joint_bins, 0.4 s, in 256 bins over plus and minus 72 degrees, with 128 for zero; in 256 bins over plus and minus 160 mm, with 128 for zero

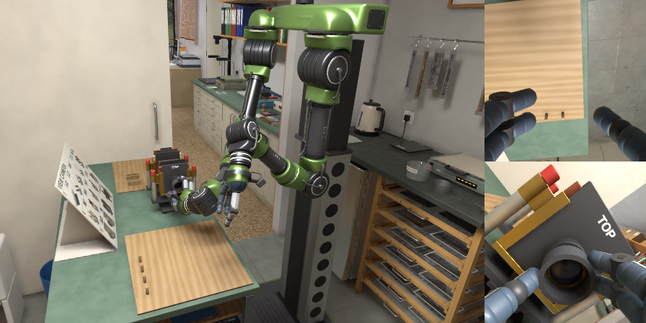R joints -47 23 56 -55 -104 148, 470 -77 1007, 2 -100 7, -50 5 86, 39, tips 0 -28 145, 12 27 146, -12 28 147. L joints 8 -6 139 -37 -100 -120, 426 330 1105, 27 0 -96, 18 98 5, 50, tips 0 34 146, 12 -33 147, -12 -33 147. Torso joints 747. Base. Camera 720 1102 1605, -37 -85 -38, -92 38 4

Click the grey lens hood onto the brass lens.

129 127 130 128 128 127 48 128 128 128 128 128 128 128 128 128 128 128 128 128 128 128 100 128 128 128 128 128 128 128 128 128 128 128 128 128
